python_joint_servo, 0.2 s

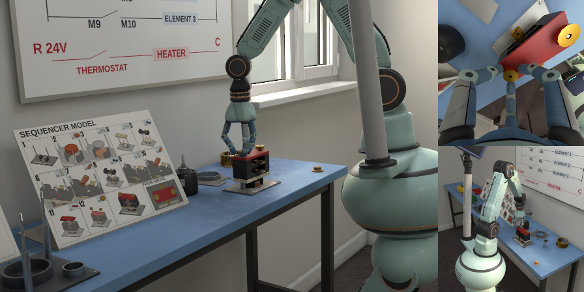R joints -25 14 123 -6 36 -171, 343 162 127, 0 0 -100, -94 -34 0, 33, tips 0 -24 146, 21 12 147, -21 12 146. Torso joints 279. Base. Camera -562 1434 445, 60 -77 -19, -79 -61 -4
arm.servo_j([-0.429, 0.251, 2.153, -0.099, 0.620, -2.983])
arm.gripper.move(0.033)
arm.move_thumb(0.000, -0.024, 0.146)
arm.move_index(0.021, 0.012, 0.147)
arm.move_middle(-0.021, 0.012, 0.146)
torso.move(0.279)
base.move(0.000, 0.000, 0.000)

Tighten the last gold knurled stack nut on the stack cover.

arm.servo_j([-0.431, 0.249, 2.156, -0.104, 0.615, -2.959])
arm.gripper.move(0.023)
arm.move_thumb(0.000, -0.019, 0.147)
arm.move_index(0.016, 0.009, 0.147)
arm.move_middle(-0.017, 0.010, 0.146)
